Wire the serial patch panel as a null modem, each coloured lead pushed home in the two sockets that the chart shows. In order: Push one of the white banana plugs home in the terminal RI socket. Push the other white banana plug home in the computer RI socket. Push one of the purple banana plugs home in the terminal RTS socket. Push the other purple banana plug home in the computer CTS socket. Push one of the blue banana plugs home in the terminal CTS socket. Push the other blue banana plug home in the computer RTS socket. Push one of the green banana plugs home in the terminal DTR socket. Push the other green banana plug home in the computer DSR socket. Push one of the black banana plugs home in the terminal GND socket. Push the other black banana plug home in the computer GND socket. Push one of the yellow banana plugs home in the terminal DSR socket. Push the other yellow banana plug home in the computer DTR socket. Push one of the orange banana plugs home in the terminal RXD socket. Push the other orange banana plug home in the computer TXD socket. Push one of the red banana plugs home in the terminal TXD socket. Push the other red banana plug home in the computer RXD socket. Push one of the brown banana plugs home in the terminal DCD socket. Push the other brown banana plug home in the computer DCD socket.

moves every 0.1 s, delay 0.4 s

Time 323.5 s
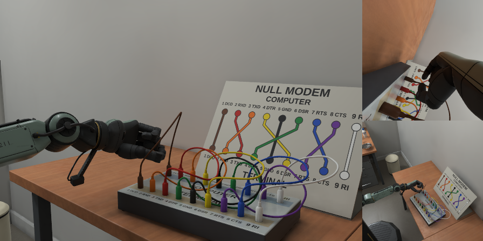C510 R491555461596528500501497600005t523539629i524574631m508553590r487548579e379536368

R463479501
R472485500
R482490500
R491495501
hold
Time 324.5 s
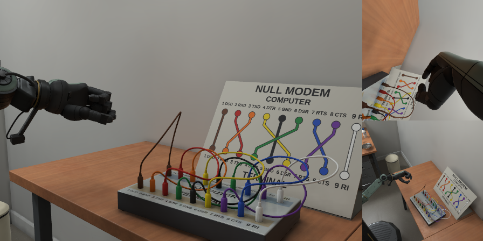C510 R462534462596528499502497600007t522538629i524575631m508553590r487548579e374535355

hold
hold
hold
hold
hold
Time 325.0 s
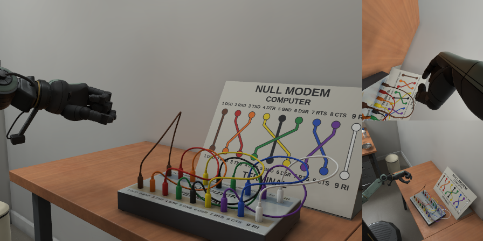C510 R462534462596528499502497600007t522538629i524575631m508553590r487548579e374535355

hold
hold
hold
hold
hold
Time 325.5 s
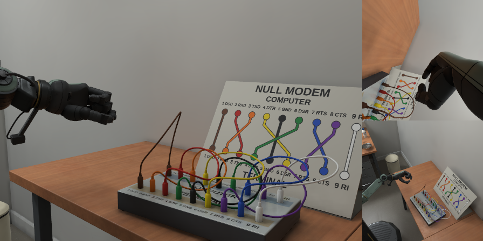C510 R462534462596528499502497600007t522538629i524575631m508553590r487548579e374535356

done
